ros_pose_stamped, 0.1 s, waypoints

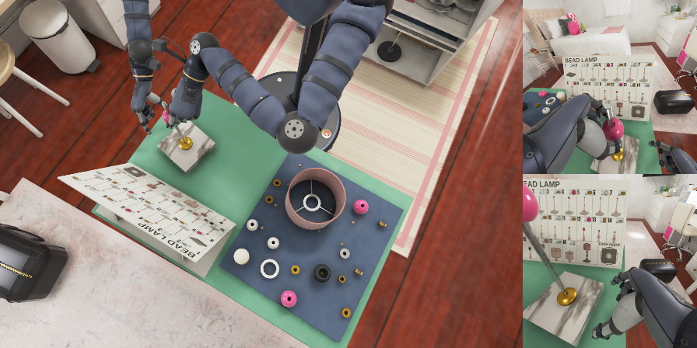R 571 -49 70, -13 56 -82, 97 23 0, 59, tips 15 -4 125, 15 97 125, 6 43 75, -10 41 66, -22 39 59. L 544 58 239, 38 -32 -87, -64 -77 0, 26, tips 15 -18 124, 15 -73 125, 7 -45 63, -10 -43 56, -22 -42 51. Base. Camera 602 554 1081, -18 -24 -95, -80 60 0
right_pose: {position: {x: 0.5713, y: -0.0486, z: 0.0696}, orientation: {x: -0.591, y: -0.749, z: -0.187, w: 0.235}}
right_gripper: {position: 0.0595}
right_thumb: {thumb_x: 0.0150, thumb_y: -0.0040, thumb_z: 0.1248}
right_index: {index_x: 0.0151, index_y: 0.0974, index_z: 0.1254}
right_middle: {middle_x: 0.0062, middle_y: 0.0434, middle_z: 0.0746}
right_ring: {ring_x: -0.0098, ring_y: 0.0407, ring_z: 0.0662}
right_little: {little_x: -0.0216, little_y: 0.0392, little_z: 0.0592}
left_pose: {position: {x: 0.5435, y: 0.0583, z: 0.2387}, orientation: {x: 0.908, y: -0.330, z: 0.241, w: 0.088}}
left_gripper: {position: 0.0258}
left_thumb: {thumb_x: 0.0147, thumb_y: -0.0185, thumb_z: 0.1242}
left_index: {index_x: 0.0147, index_y: -0.0735, index_z: 0.1255}
left_middle: {middle_x: 0.0066, middle_y: -0.0451, middle_z: 0.0628}
left_ring: {ring_x: -0.0100, ring_y: -0.0432, ring_z: 0.0558}
left_little: {little_x: -0.0218, little_y: -0.0415, little_z: 0.0510}
base: {forward: 0.0000, left: 0.0000, turn_left: 0.000}

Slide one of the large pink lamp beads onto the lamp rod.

right_pose: {position: {x: 0.5712, y: -0.0485, z: 0.0701}, orientation: {x: -0.592, y: -0.748, z: -0.187, w: 0.235}}
right_gripper: {position: 0.0592}
right_thumb: {thumb_x: 0.0149, thumb_y: -0.0040, thumb_z: 0.1248}
right_index: {index_x: 0.0146, index_y: 0.0971, index_z: 0.1260}
right_middle: {middle_x: 0.0062, middle_y: 0.0434, middle_z: 0.0747}
right_ring: {ring_x: -0.0098, ring_y: 0.0407, ring_z: 0.0664}
right_little: {little_x: -0.0214, little_y: 0.0392, little_z: 0.0592}
left_pose: {position: {x: 0.5438, y: 0.0581, z: 0.2099}, orientation: {x: 0.908, y: -0.330, z: 0.242, w: 0.088}}
left_gripper: {position: 0.0099}
left_thumb: {thumb_x: 0.0177, thumb_y: -0.0325, thumb_z: 0.1222}
left_index: {index_x: 0.0164, index_y: -0.0599, index_z: 0.1234}
left_middle: {middle_x: 0.0066, middle_y: -0.0443, middle_z: 0.0633}
left_ring: {ring_x: -0.0102, ring_y: -0.0435, ring_z: 0.0556}
left_little: {little_x: -0.0214, little_y: -0.0415, little_z: 0.0509}
base: {forward: 0.0000, left: 0.0000, turn_left: -0.001}
